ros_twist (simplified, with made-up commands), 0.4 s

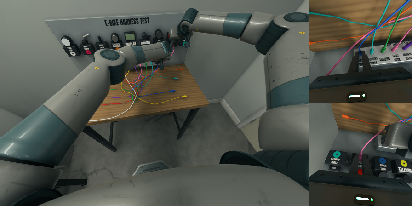R 870 -280 210, 70 1 -72, -1 100 0, 12. L 867 -166 85, 70 1 -72, -1 100 0, 12. Base. Camera 125 -15 556, 59 -10 -80, -17 -99 0

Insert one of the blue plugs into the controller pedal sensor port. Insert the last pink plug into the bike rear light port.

right_twist: {linear: {x: -0.004, y: 0.001, z: 0.002}, angular: {x: 0.00, y: 0.00, z: 0.00}}
right_gripper: {position: 0.000}
left_twist: {linear: {x: -0.003, y: 0.000, z: 0.002}, angular: {x: 0.00, y: 0.00, z: 0.00}}
left_gripper: {position: 0.000}
cmd_vel: {linear: {x: 0.002, y: 0.000}, angular: {z: 0.001}}
